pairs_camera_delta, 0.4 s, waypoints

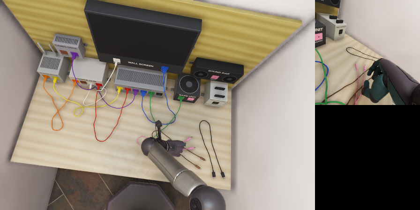R 88 202 1069, 2 17 99, 100 7 -3, 7, tips 18 32 107, 18 63 108, 6 43 74, -10 40 66, -22 39 59. Base. Camera 1158, 11 -31 -94

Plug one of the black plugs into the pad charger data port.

position x=+139 y=+98 z=-7 rotation rx=-9.1 ry=-3.2 rz=-2.3 grip=+1 thumb thumb_x=+0 thumb_y=-1 thumb_z=+0 index index_x=+0 index_y=+0 index_z=+0 middle middle_x=+0 middle_y=-1 middle_z=+0 ring ring_x=+0 ring_y=+0 ring_z=+0 little little_x=+1 little_y=+0 little_z=+0 | base forward=+0 left=+0 turn_left=+0.0
